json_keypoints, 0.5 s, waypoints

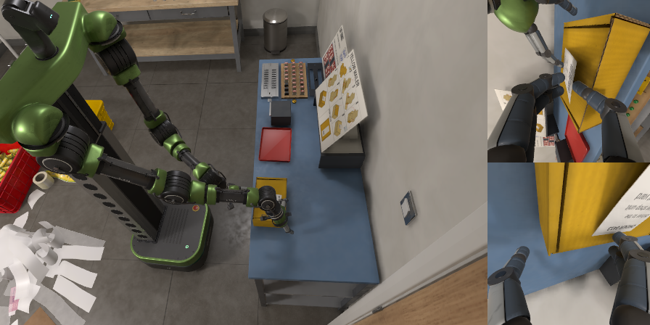R 769 -129 870, 28 41 -87, -29 90 33, 125, tips 0 -71 145, 12 72 146, -12 70 147. L 623 -74 913, 91 6 -41, -41 -3 -91, 11, tips 0 14 144, 12 -14 147, -12 -14 147. Base. Camera 760 -684 2155, -14 53 -83, 99 13 -9
{"right": {"points": [735.0, -178.7, 973.4, 789.8, -194.4, 845.5, 748.4, -64.4, 893.6], "thumb": [0.0, -71.0, 145.2], "index": [11.5, 72.0, 146.0], "middle": [-11.5, 69.6, 146.5]}, "left": {"points": [513.4, -81.4, 962.2, 616.5, -74.3, 899.2, 629.1, -73.3, 927.7], "thumb": [0.0, 14.2, 144.4], "index": [11.5, -14.3, 146.7], "middle": [-11.5, -14.0, 146.6]}, "base": [0.0, 0.0, 0.000]}

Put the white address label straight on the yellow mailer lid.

{"right": {"points": [731.4, -175.6, 965.4, 784.7, -190.5, 840.9, 748.4, -72.2, 878.3], "thumb": [0.0, -70.2, 145.4], "index": [11.5, 34.7, 151.1], "middle": [-11.5, 69.9, 146.3]}, "left": {"points": [513.2, -81.9, 962.2, 615.9, -74.8, 898.4, 629.0, -73.8, 928.0], "thumb": [0.0, 15.6, 145.4], "index": [11.5, -14.4, 146.7], "middle": [-11.5, -13.7, 146.2]}, "base": [-0.1, 0.0, 0.000]}
